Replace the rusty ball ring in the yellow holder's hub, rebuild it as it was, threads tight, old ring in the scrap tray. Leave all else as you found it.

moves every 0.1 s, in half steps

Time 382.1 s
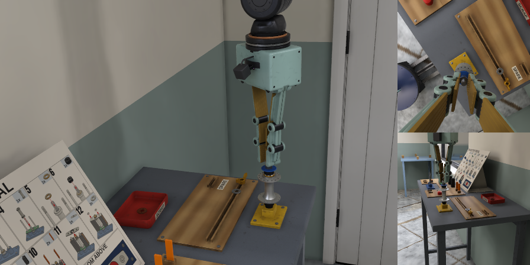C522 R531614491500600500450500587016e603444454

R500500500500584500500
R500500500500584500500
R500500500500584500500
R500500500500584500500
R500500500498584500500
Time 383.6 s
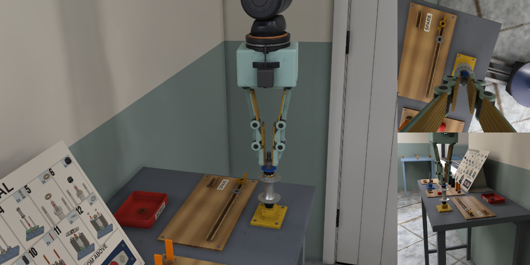C522 R531614491500600500597500477016e603444454

R500500500500584500500
R500500500500584500500
R500500500500584500500
R500500500500584500500
R500500500500584500500
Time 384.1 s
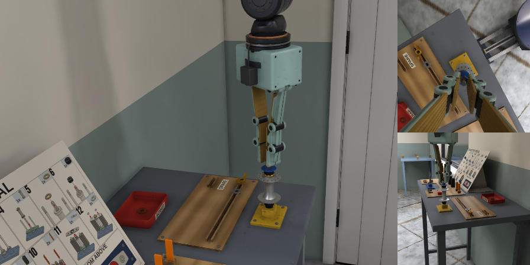C522 R531615491500600500553500415016e603444454

R500500500500582500500
R500500500500584500500
R500500500500584500500
R500500500500570500500
R500500500500540500500
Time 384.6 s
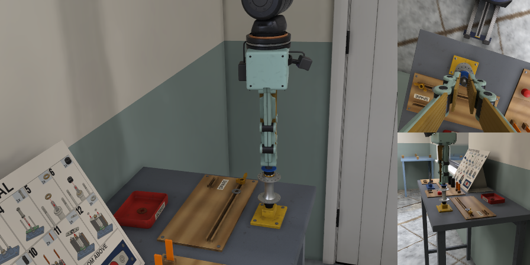C522 R531615491500600500475500403016e603444454

hold
hold
R500500500500498500511
hold
hold
